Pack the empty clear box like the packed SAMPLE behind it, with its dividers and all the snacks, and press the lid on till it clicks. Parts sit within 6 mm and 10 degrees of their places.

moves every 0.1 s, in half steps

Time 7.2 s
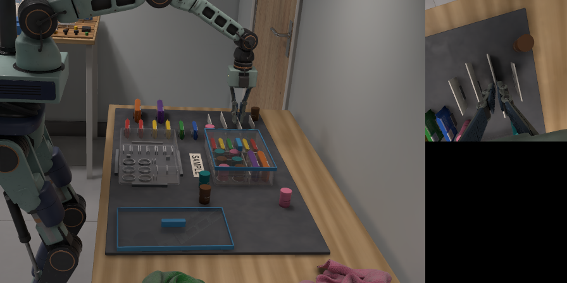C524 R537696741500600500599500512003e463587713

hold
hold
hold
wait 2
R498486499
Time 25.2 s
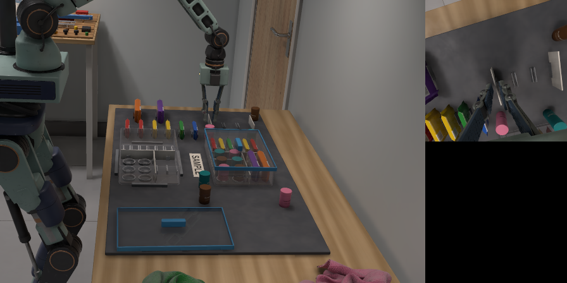C524 R512696738499600500599501511018e453565715

hold
hold
R498500499501500498482
hold
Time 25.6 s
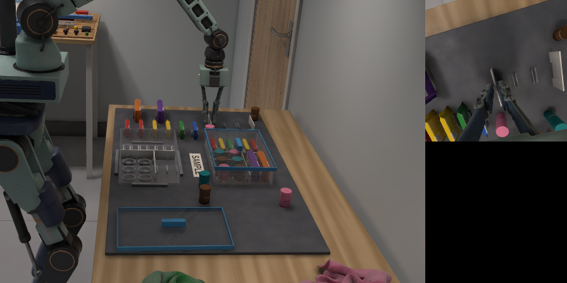C524 R512696738500600500599500511010e453565715

hold
hold
hold
hold
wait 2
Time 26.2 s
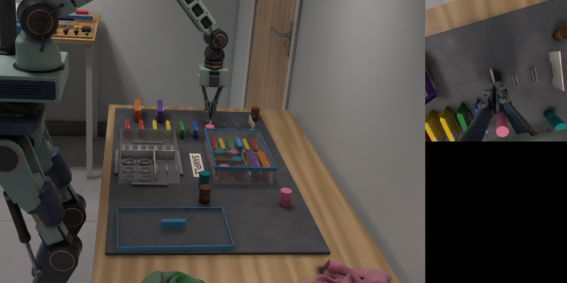C524 R512696738500600500599500511002e453565715

R500486500
R500468500
R500436500
R497414495499496502500
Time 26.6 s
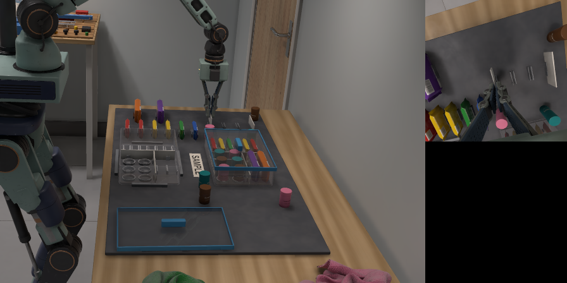C524 R512688738501600500599499511002e451560714

R485422466499484502500
R468450437499472502500
R461474420499466502500e477450437
R458486415499464502500
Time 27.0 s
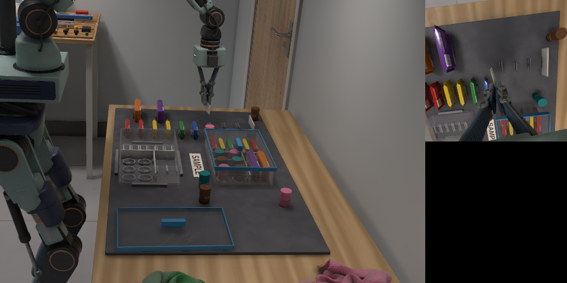C524 R508676729501600500597499526002e444548705

R457494413499462502500
R457498413499462502500
R457500413499462502500
R456500414499462502500
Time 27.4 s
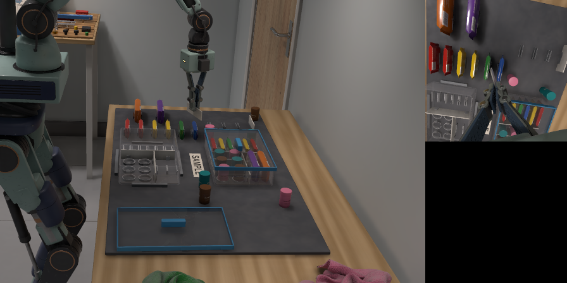C524 R497675707500600500583500555002e440540692

R456500414499462502500
R457500413499462502500
R458500415500462500500
R458500415500462500500
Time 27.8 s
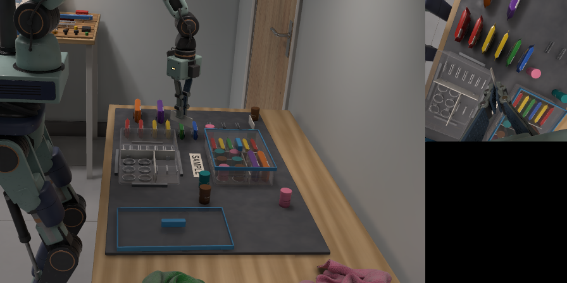C524 R488675688500600500564499577002e434536680

R457498413499462502500
R458500415499462502500
R458500415498462501500
R458500415498462499500
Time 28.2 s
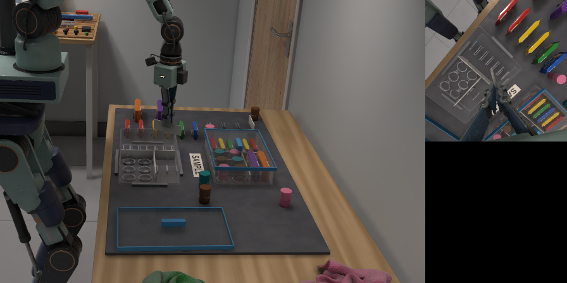C524 R478675669500600500538500592002e428533668

R458500415500462500500
R456502414499462502500
R458502413499462502500
R458504415499462502500
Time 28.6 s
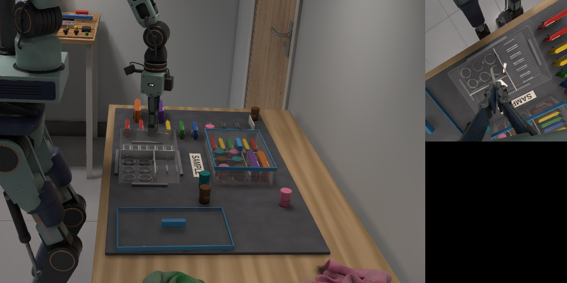C524 R468675650500600501510500600002e421532657

R462512422498466499500
R467518432498470499500e478510452
R479512458498480501500e487508467
Re496502491
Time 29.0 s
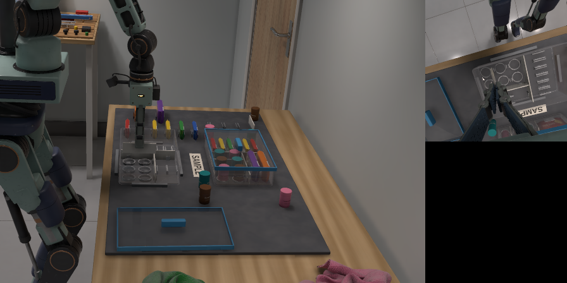C524 R461678636500600500489500599002e416534647

hold
hold
R501518498
R499534498502500499500
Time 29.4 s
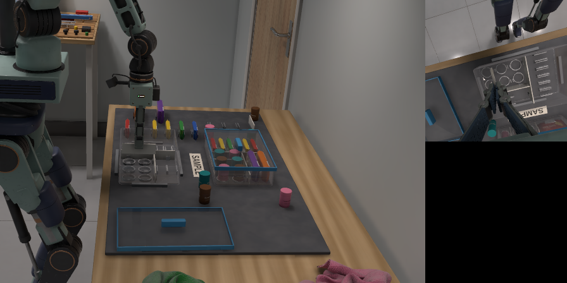C524 R461679636499600499488501599002e417535647

R499538498
R494534498
R496538499
R499540502
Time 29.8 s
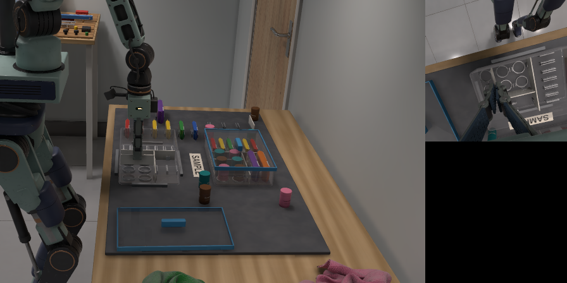C524 R461688635500600500488500599002e422539644

R500536500
R500524500
R500516500
R500512500
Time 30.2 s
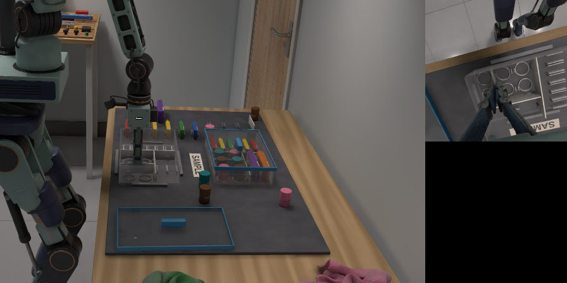C524 R461694635500600500488500599002e427543642

R500508500
hold
hold
R500500500500500500510
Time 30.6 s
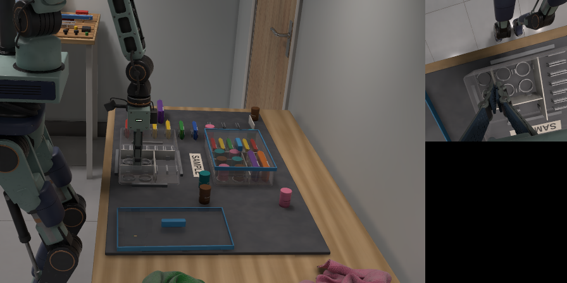C524 R461695635500600500488500599002e428544642

R500500500500500500504
R500498500
R500486500
R500470500
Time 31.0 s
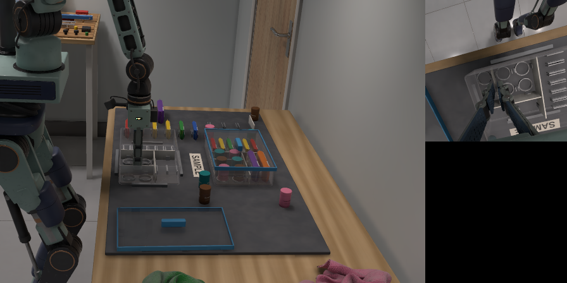C524 R461693635500600500488500599010e427543643

R500444500
R505426506500504500508
R528444533500514500500
R552472565502526501500
